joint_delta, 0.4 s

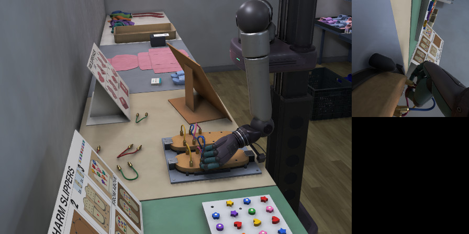R joints -69 82 7 96 57 -76 -81, 362 374 44, 83 -39 -40, 43 90 -1, 0, tips 16 36 106, 18 58 109, 6 46 63, -10 43 55, -22 42 50. Torso joints 826. Base. Camera 547 1405 689, -10 -90 -42, -99 13 -4

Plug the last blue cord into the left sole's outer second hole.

R499504501497502499500499t504518489i504483489m500499501r500500502l501499501 B500500500
